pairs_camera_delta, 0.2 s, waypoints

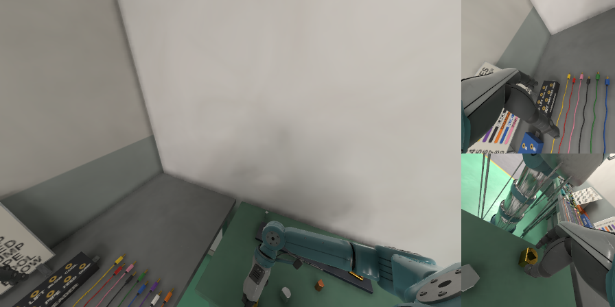R 74 460 492, 0 86 50, -68 37 -64, 28, tips 15 17 124, 15 77 126, 6 43 74. L -471 319 314, 0 87 50, 42 45 -79, 96, tips 15 12 123, 21 -106 124, 4 -106 125. Base. Head -25 30. Camera 691, 0 -87 -50

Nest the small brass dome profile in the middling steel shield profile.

R: position x=+0 y=+8 z=+4 grip=-6 thumb thumb_x=+0 thumb_y=+4 thumb_z=+0 index index_x=+0 index_y=-6 index_z=+0 middle middle_x=+0 middle_y=+0 middle_z=+0 | L: position x=+0 y=+0 z=+0 | base forward=+0 left=+0 turn_left=+0.0 | head pan=+0.1 tilt=+0.1
